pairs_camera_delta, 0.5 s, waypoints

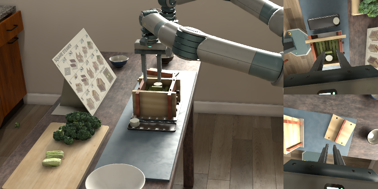R 130 -198 2247, 5 90 44, 20 -44 88, 20. L 44 -67 1992, 5 90 44, -98 -4 20, 48. Base. Camera 976, -5 -90 -44

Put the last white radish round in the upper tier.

R: position x=-1 y=+0 z=+0 rotation rx=+0.1 ry=+0.0 rz=+0.0 | L: position x=-69 y=+65 z=-92 rotation rx=-0.2 ry=+0.0 rz=+0.1 grip=+2 | base forward=+0 left=+0 turn_left=+0.0
